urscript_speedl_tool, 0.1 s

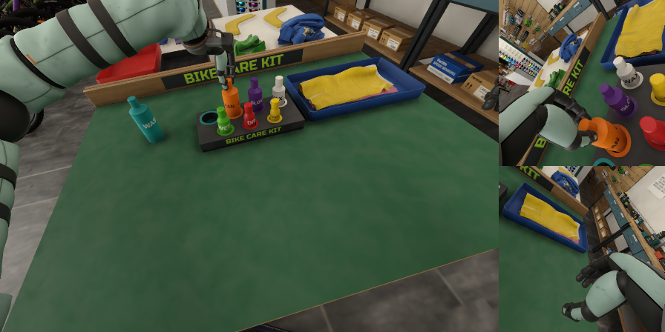R 330 194 216, 0 100 0, 33 0 94, 36, tips 13 15 105, 18 64 106, 3 64 105. L -72 239 440, 1 100 0, -31 1 -95, 11, tips 12 -25 104, 17 -50 105, 4 -48 105. Base. Camera 356, -7 79 61, 100 9 0

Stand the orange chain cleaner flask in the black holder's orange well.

speedl(in_tool([0.000, 0.000, 0.000, 0.00, 0.00, 0.00]), a=5) # right
rq_move(139) # right
set_thumb([0.000, 0.000, 0.000]) # right
set_index([0.000, 0.000, 0.000]) # right
set_middle([0.000, 0.000, 0.000]) # right
speedl(in_tool([0.000, 0.000, 0.000, 0.00, 0.00, 0.00]), a=5) # left
rq_move(255) # left
set_thumb([-0.001, 0.040, 0.016]) # left
set_index([0.003, -0.030, 0.014]) # left
set_middle([0.000, 0.000, 0.000]) # left
set_base([0.000, 0.000, 0.00])
